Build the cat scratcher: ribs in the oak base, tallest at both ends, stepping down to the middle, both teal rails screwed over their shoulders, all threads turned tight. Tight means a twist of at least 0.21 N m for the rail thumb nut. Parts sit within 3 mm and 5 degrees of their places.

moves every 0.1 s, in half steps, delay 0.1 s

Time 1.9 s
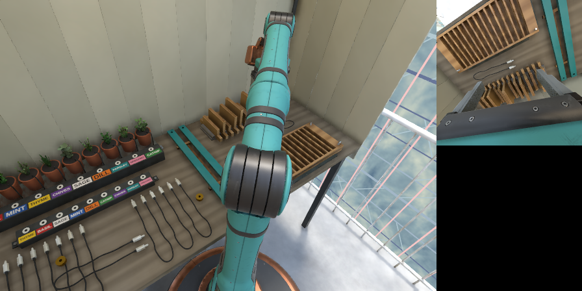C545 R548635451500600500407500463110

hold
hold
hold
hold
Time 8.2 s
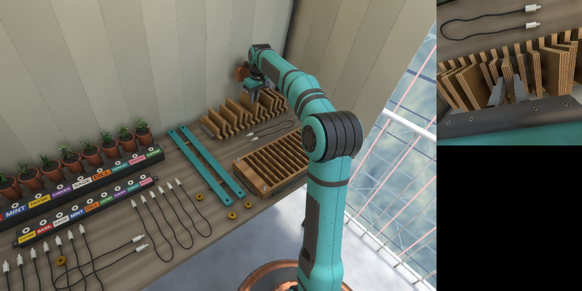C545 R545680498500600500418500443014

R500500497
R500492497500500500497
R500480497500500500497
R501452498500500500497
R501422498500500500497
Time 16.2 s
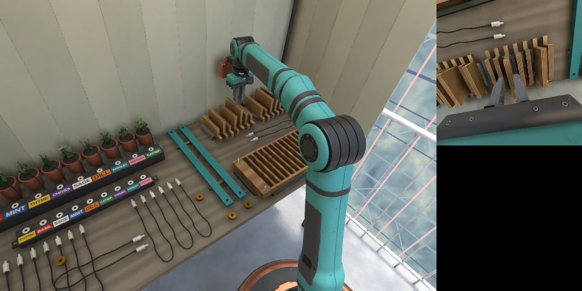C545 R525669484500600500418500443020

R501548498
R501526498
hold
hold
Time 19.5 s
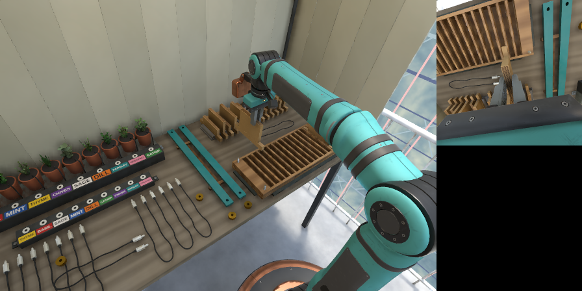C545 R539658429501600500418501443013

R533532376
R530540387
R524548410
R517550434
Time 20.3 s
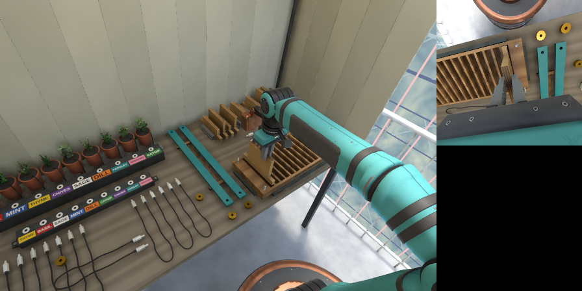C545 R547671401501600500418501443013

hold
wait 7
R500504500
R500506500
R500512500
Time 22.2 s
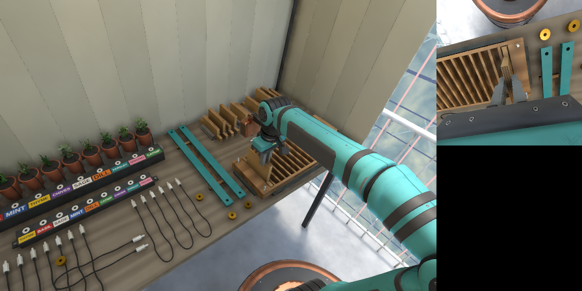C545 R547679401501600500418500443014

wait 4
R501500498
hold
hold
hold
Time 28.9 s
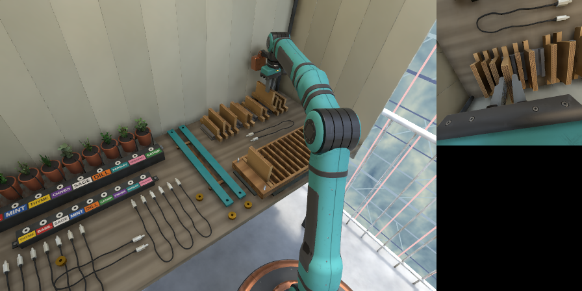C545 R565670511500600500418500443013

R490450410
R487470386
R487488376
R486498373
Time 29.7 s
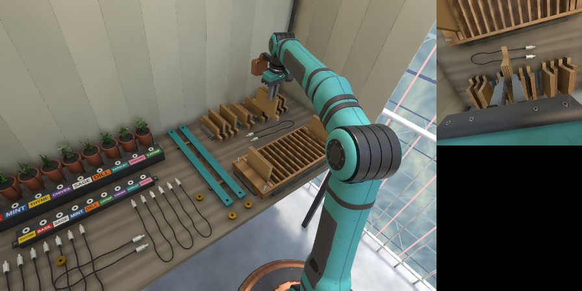C545 R560660475500600500418500443013

R486506373
R486506373
R486506373
R485506372
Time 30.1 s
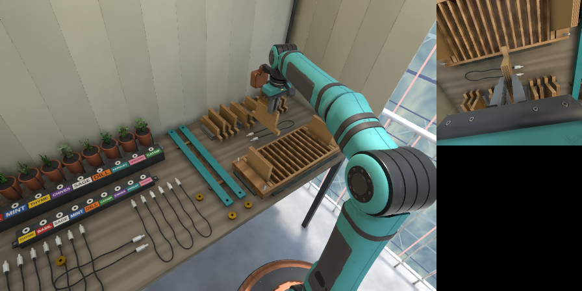C545 R558661453500600500418500443013

R486506373
R486508373
R486510373
R487520379
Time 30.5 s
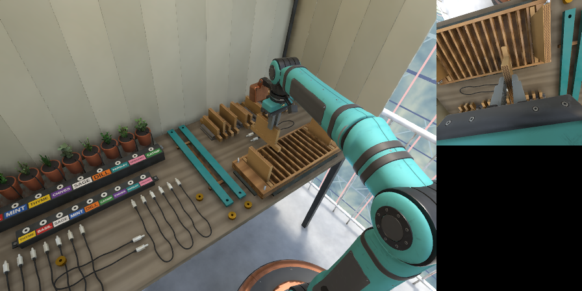C545 R555662430500600500418500443013

R488532389
R492544411
R493550437
R498544464
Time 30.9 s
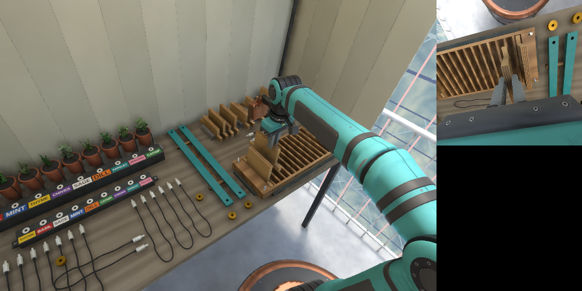C545 R553667410500600500418500443013

R499534484
R499520494
hold
hold
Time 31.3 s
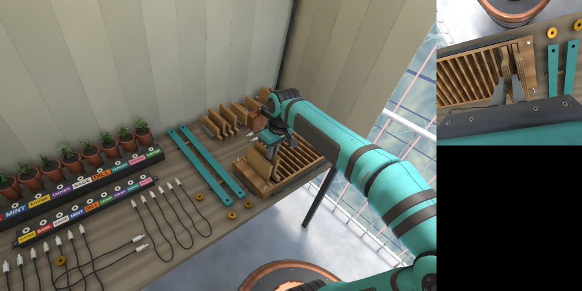C545 R553674405500600500418500443013

hold
hold
hold
R503502500
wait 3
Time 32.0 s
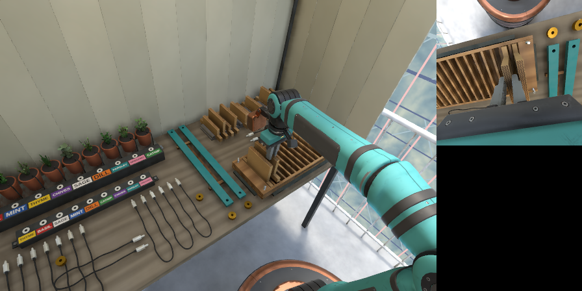C545 R553674405500600500418500443013

R498502499
R498506499
R500512500
R500516500
R500524500
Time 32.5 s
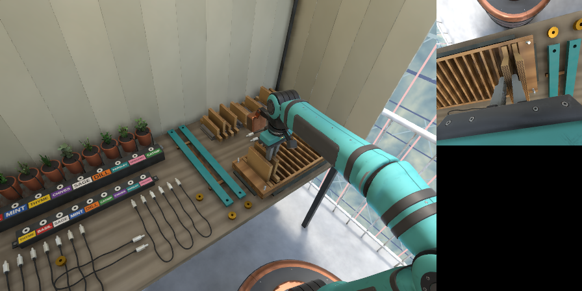C545 R553676405500600500418500443013

R501528498
R501530498
R501524498
R500516497
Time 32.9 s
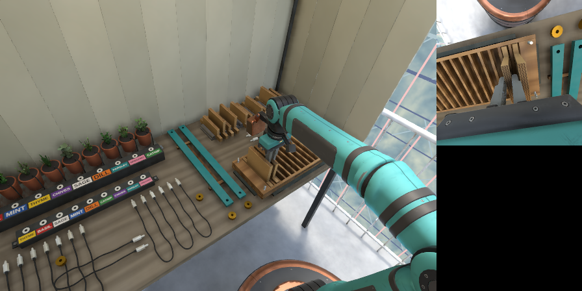C545 R553680405500600500418500443013

hold
R501504498
hold
hold
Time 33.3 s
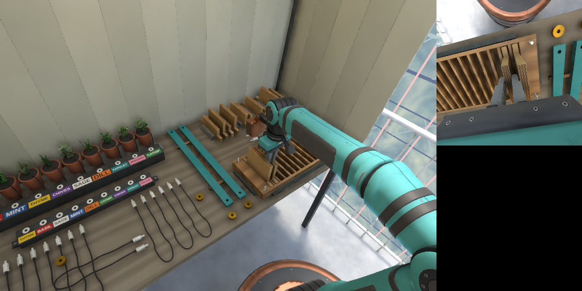C545 R553681405500600500418500443014

R500500497
hold
hold
hold
R500500500500500500506
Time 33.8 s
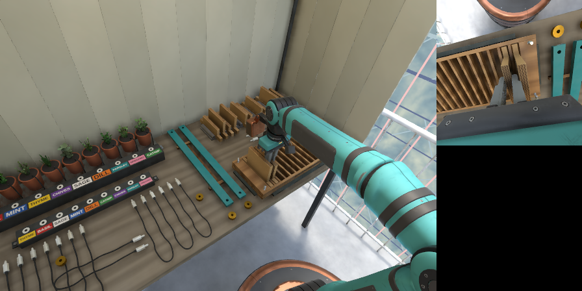C545 R552681405500600500418500443013

R500502500
hold
R501504498
R501502498
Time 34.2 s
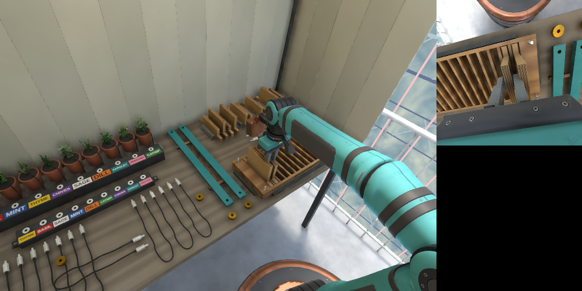C545 R552681405500600500418500443019

R501492498
R501478498
R502454501
R503434507
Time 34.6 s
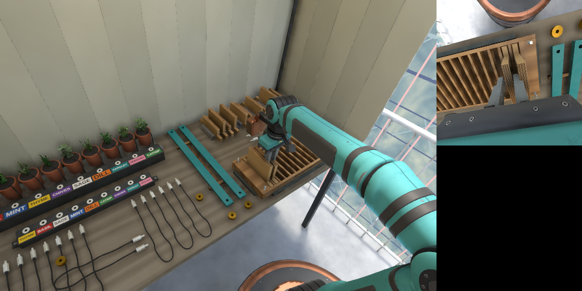C545 R553679405500600500418500443019

R505424531
R511430561
R516448592
R520466611
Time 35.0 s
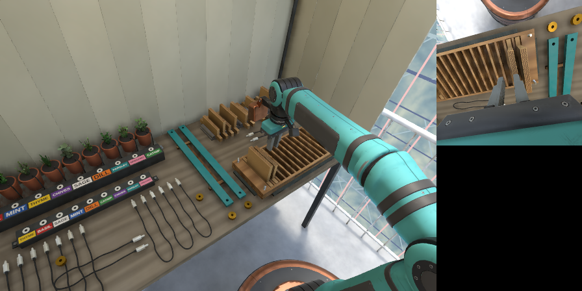C545 R554666412500600500418500442019

R521482620
R523492624
R523496624
R523496624
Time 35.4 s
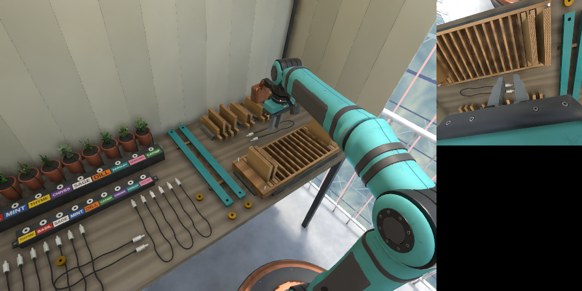C545 R557662434500600500418500443019

R522496623
R522496623
R521498624
R520498624
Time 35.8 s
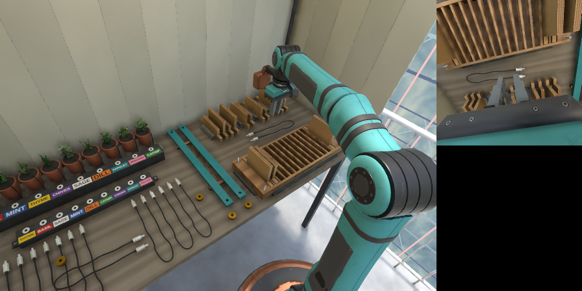C545 R561662457500600500418500443019

R522498623
R522496623
R522496623
R521498624
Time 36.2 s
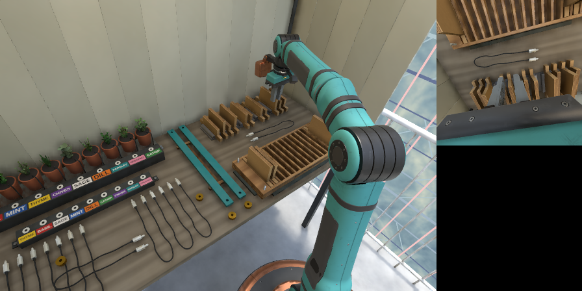C545 R565661480500600500418500443019

R522502623
R523506621
R519518616
R518532607
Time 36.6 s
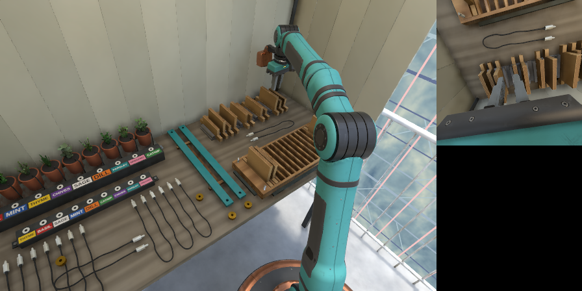C545 R569661502500600500418500443019

R514554581
R510572548
R503580519
R501578506
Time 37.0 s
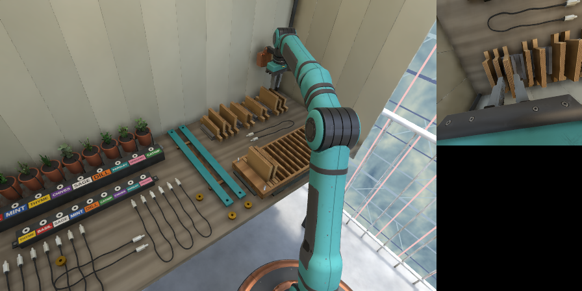C545 R571671516500600500418500443019

R500562500
R500542497
R498522496
hold
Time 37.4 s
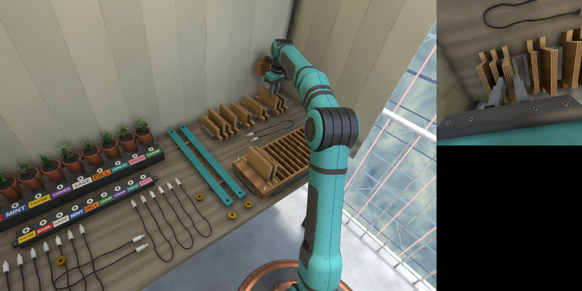C545 R572682517500600500418500443019

hold
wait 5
R500498497500500500492
hold
R498498499500500500496
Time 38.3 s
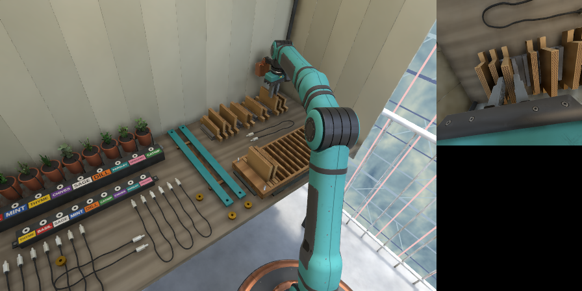C545 R571682516500600500418500443014

R498500499
R498496499
R500484497
R500462497
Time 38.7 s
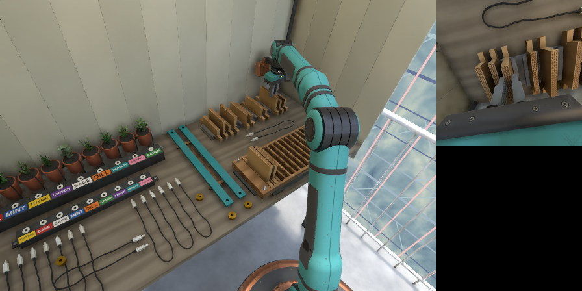C545 R571682517500600500418500443013

R500430497
R502404497
R504392491
R513398478
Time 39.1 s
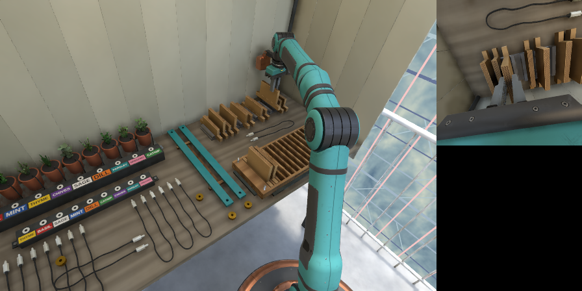C545 R571672516500600500418500443013

R530416450
R550434422
R564454401
R570472393
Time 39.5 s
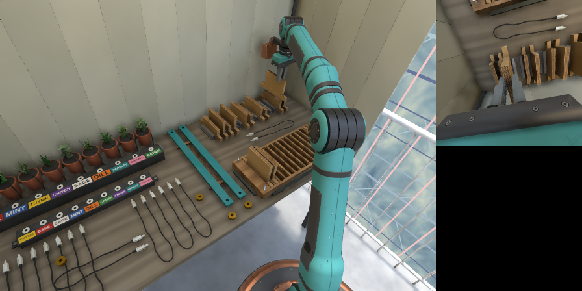C545 R576656509500600500418500443013

R572486390
R571490388
R572490387
R572490387
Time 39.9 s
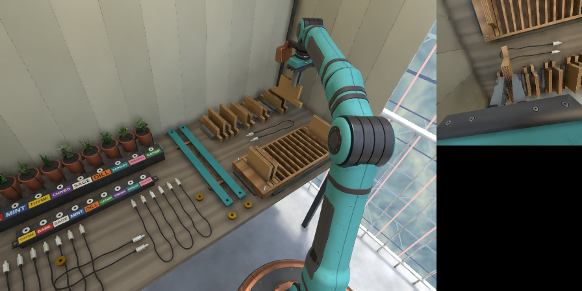C545 R589652490500600500418500443013

R572492387
R572494387
R571500388
R569510392
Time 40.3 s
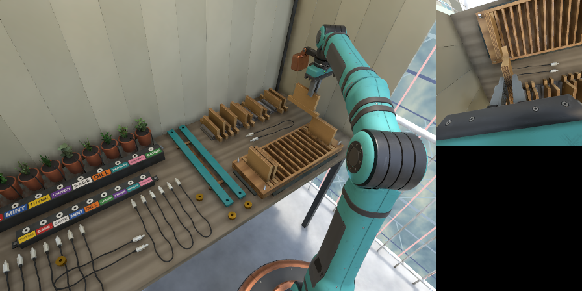C545 R602650470500600500418500443013

R563528403
R552548419
R533574450
R516588474
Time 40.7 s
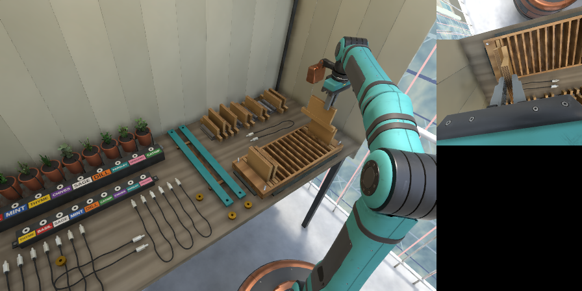C545 R614655452500600500418500442013

R504592491
R501578496
R500554497
R500534500
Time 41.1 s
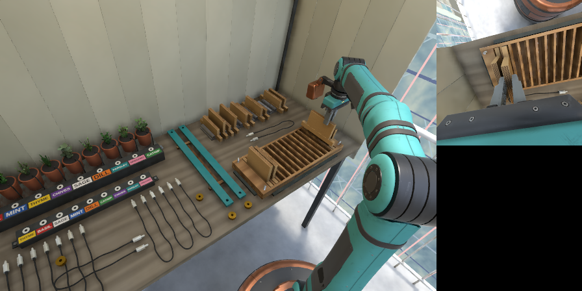C545 R616670449500600500418500443013

R500516497
hold
R500500497
hold
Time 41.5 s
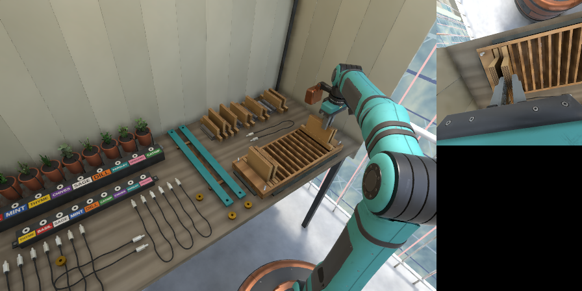C545 R616675449500600500418500443013

hold
R501508498
R500516500
R500526500
R500530497
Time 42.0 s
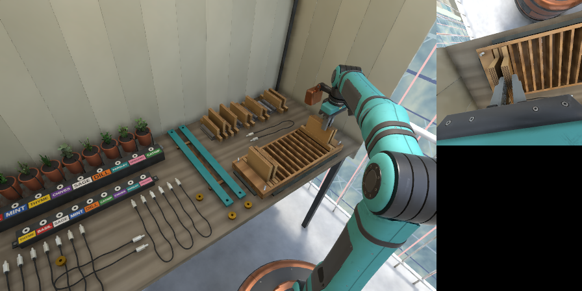C545 R616676449500600500418500443013

R500530497
R500524497
hold
R500506497
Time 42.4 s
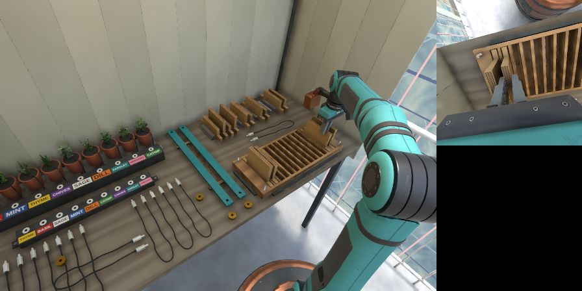C545 R616681449500600500418500443013

hold
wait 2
R501502498500500500510
R501502498500500500506
hold
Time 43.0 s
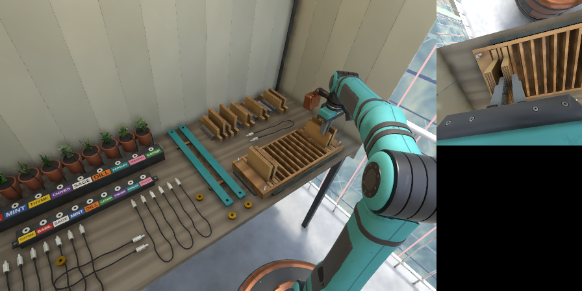C545 R616681449500600500418500443019

R498500499
hold
R498498499
R500496497
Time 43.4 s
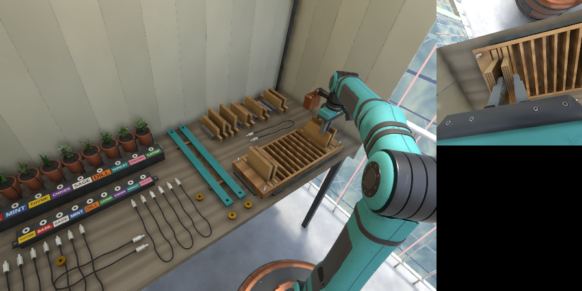C545 R616682449500600500418500443019

R500486497
R500472497
R494448501
R483430503
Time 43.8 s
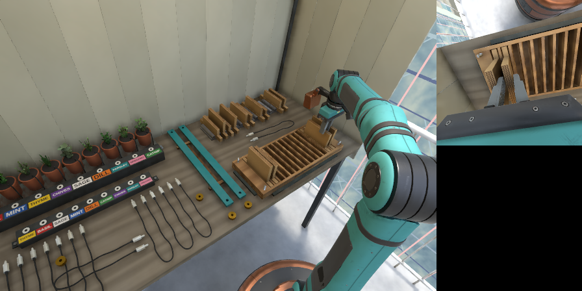C545 R616679449500600500418500443019

R455428512
R423438522
R396458530
R384474533
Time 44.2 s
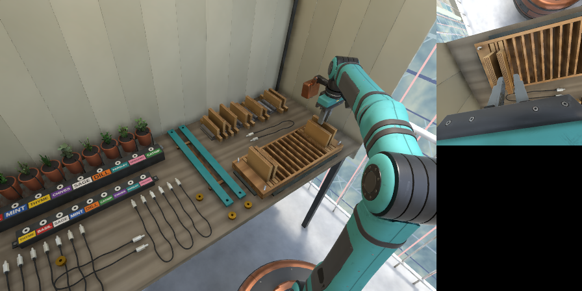C545 R611669451500600500418500443019

R380488536
R379494537
R379496537
R378498534
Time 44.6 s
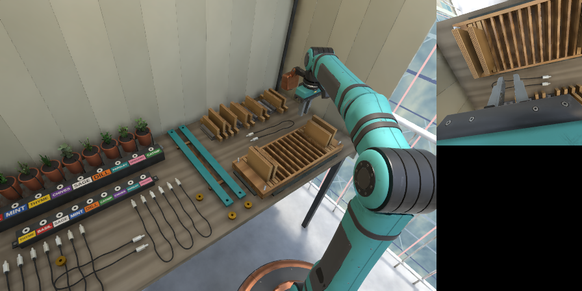C545 R588664458501600500418500443019

R378498534
R378498534
R379498537
R379498537
